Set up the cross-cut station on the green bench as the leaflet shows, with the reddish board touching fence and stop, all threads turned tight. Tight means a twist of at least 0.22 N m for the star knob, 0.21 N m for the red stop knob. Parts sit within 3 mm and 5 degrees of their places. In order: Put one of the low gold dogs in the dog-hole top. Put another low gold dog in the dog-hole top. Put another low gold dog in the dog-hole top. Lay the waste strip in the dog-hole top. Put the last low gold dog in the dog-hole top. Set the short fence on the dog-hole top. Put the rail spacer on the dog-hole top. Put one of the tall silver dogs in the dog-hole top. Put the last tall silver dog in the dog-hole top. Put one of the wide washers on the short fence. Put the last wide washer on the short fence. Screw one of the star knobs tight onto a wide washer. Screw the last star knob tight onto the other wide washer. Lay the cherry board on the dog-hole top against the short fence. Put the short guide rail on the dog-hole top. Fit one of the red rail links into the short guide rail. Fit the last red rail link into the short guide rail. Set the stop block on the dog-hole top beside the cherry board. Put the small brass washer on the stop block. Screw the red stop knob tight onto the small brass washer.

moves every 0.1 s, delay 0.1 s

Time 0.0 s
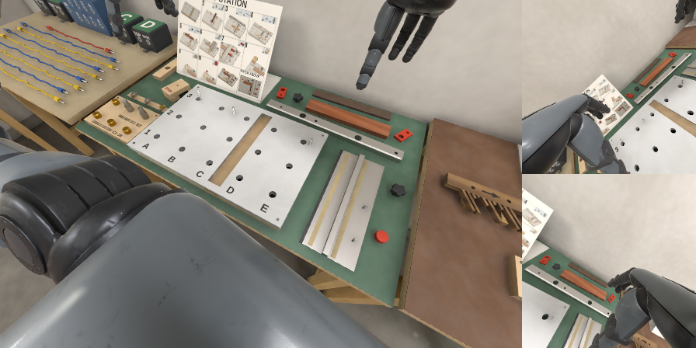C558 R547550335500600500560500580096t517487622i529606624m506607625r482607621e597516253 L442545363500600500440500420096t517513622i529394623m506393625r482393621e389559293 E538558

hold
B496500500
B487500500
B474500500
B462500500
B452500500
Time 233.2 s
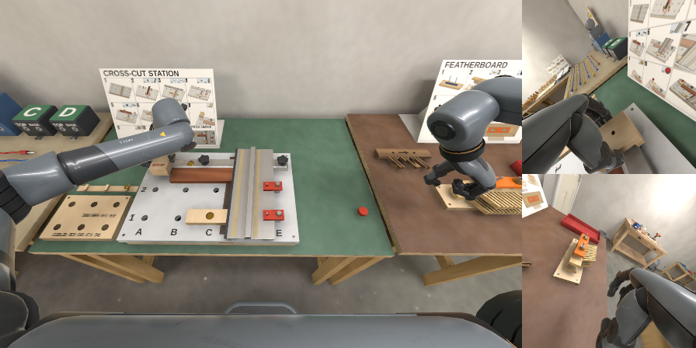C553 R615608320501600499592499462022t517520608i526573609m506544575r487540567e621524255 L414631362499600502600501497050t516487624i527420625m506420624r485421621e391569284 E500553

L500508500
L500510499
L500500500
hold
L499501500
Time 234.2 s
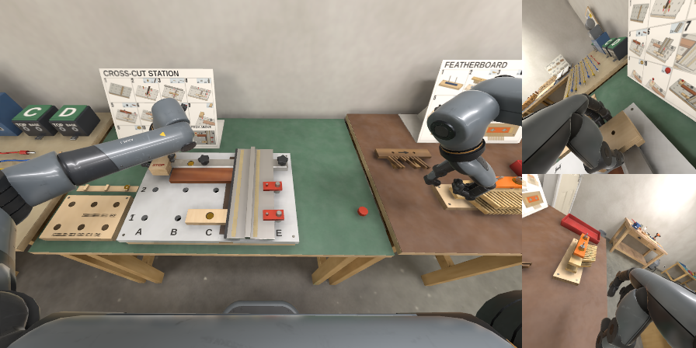C553 R615608320501600499592499462022t517520608i526573609m506544575r487540567e621524255 L414631362499600502600501497050t516487624i527420625m506420624r485421621e391569284 E500553

L500497499501500500500
L500497499503500499500
L500500499
L500502499
L500504499
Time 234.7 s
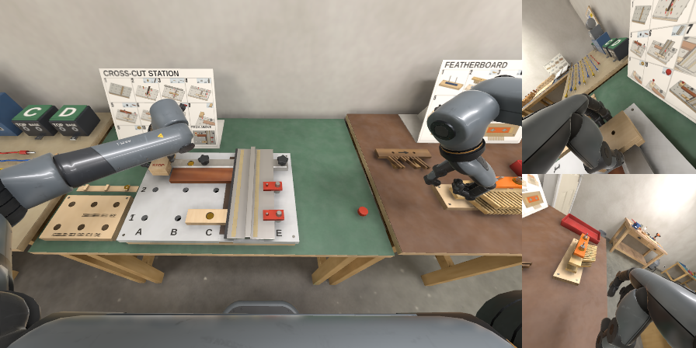C553 R615608320501600499592499462022t517520608i526573609m506544575r487540567e621524255 L414631361500600504600500497050t517487624i527420625m506420624r485421621e390569283 E500553

L500505500
L500506499
L500508499
L499506500
L499505500
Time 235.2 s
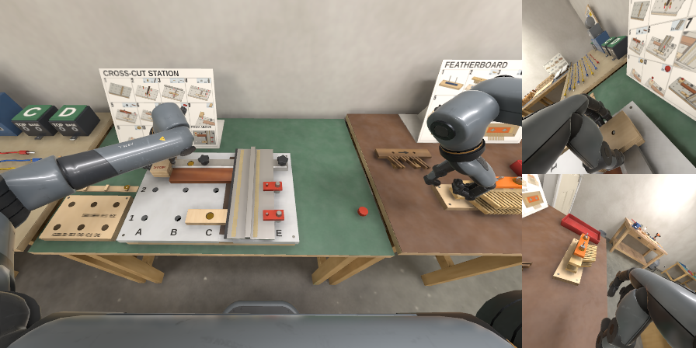C553 R615608320501600499592499462022t517520608i526573609m506544575r487540567e621524255 L414633361500600504600500497050t517487624i527420625m506420624r485421621e390570283 E500553

L500504499
L500504499
L500504500
hold
hold
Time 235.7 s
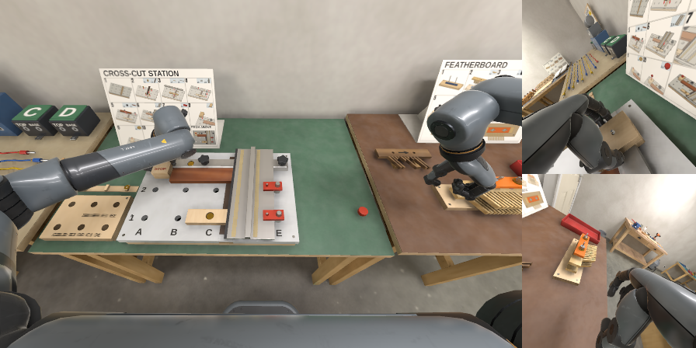C553 R615608320501600499592499462022t517520608i526573609m506544575r487540567e621524255 L414635362500600504600500497050t517487624i527420625m506420624r485421621e390571283 E500553

L500502500t502479497i499512499m500506499r500503500
L500503500t499500500i500501500m500501500r500501500
Lt500501500i500499500m500499500r500499500
L500502499t500501500i500498500m500498500r500498500
Lt500501500i500498500m500498500r500497500
L500498500t500502500i500497500m500497500r500497500
L501487501t500508499i501492500m500491500r499492500
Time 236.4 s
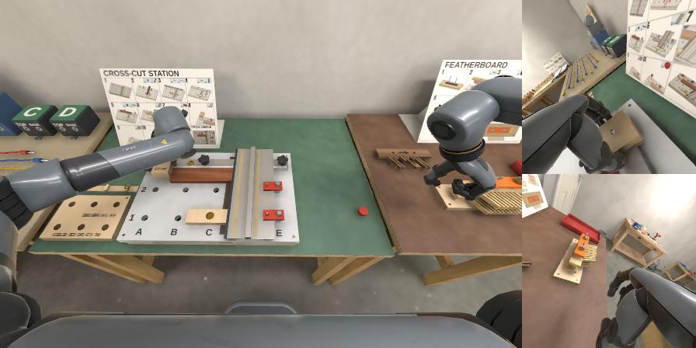C553 R615608320501600499592499462022t517520608i526573609m506544575r487540567e621524255 L414636361500600504600500497055t517490624i527418625m506419624r484419621e391571283 E500553

L501478503m500490500
L501489502t500505500i500496500m500495500r500495500
L501505501t500501500
L500508500t500499501i500501500m500502500
hold
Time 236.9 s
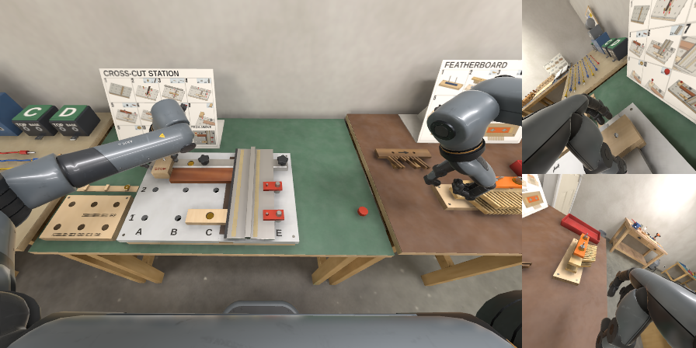C553 R615608320501600499592499462022t517520608i526573609m506544575r487540567e621524255 L414632362500600504600500497070t516497623i527411625m506410624r484411621e390570284 E500553

hold
L500500500
hold
Lt500501500i500498501m500505499r500501500
Lt500507500i501492501m500521491r501516496
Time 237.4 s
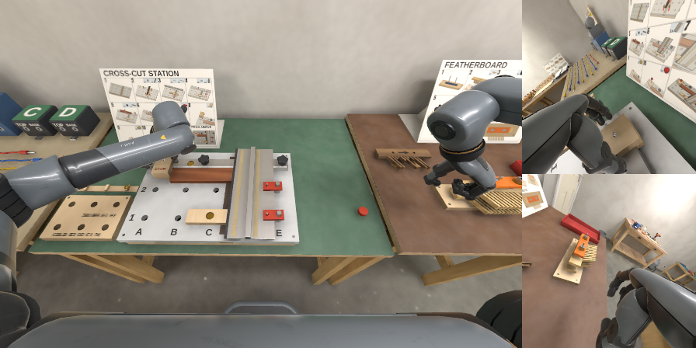C553 R615608320501600499592499462022t517520608i526573609m506544575r487540567e621524255 L414632362500600504600500497068t516496624i527411625m506411624r484411621e391570284 E500553

Lt500513499i501487500m500540470r503540479
Lt500515498i501487498m500536459r503546456
Lt501511498i501491498m500525460r502531452
hold
Lr500501486
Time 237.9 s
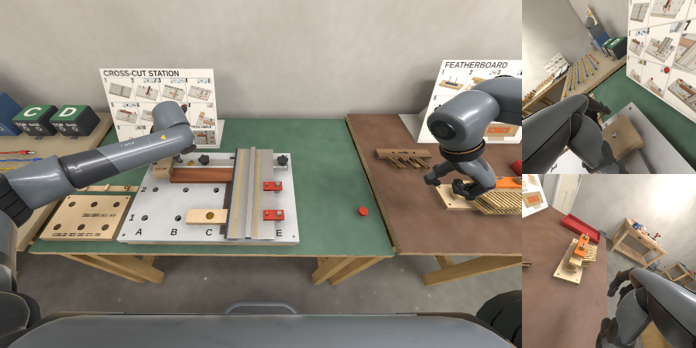C553 R615608320501600499592499462022t517520608i526573609m506544575r487540567e621524255 L414632362500600504600500497069t517512622i529397625m506455581r487460575e391570284 E500553

Lm500501497r500500495
hold
hold
L492487496t500498501i500503501e492489495
L480477491t499492502i499508502
L463482484499500500500t500489501i499511501
